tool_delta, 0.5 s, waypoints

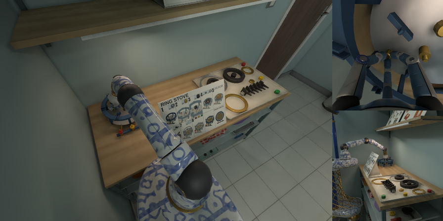R -363 753 617, -40 92 1, 57 26 -78, 10, tips 0 -11 146, 12 9 148, -11 6 147. Base. Camera 1599, 0 79 62, 100 0 0

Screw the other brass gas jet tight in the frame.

R501498486500500497492t500499500i496494497m506496497 B500500500
